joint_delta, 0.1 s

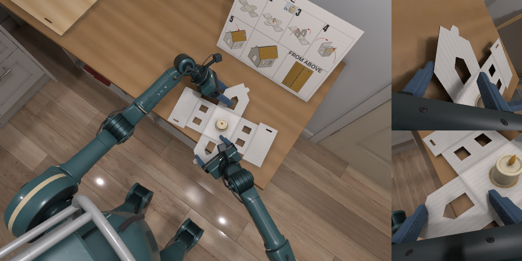R joints 58 45 -68 114 -108 49 -14, 466 -38 798, 30 68 -67, 95 -30 12, 101. L joints 61 3 -22 48 -115 78 -22, 659 15 828, 21 -75 -62, -68 -57 46, 70. Torso joints 249. Base. Camera 251 -123 1765, 24 16 -96, 56 -83 0

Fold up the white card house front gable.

R522483494449594535479500 L513498499481512516471496 T502 B500500500
